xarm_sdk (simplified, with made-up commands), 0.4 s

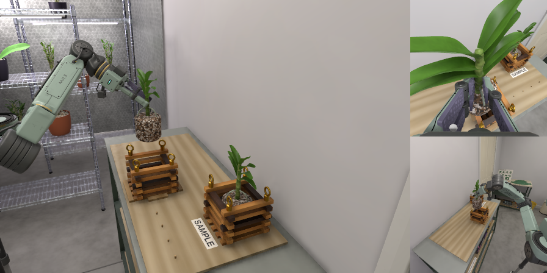R 641 -310 1150, 60 -51 -61, -65 -76 0, 14. Base. Camera 210 -1193 1454, 57 71 -41, 79 -62 2
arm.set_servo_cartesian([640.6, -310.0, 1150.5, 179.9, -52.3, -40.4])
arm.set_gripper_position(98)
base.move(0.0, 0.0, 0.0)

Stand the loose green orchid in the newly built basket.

arm.set_servo_cartesian([624.9, -343.3, 1107.6, 180.2, -52.2, -52.8])
arm.set_gripper_position(86)
base.move(0.1, -0.1, 0.0)
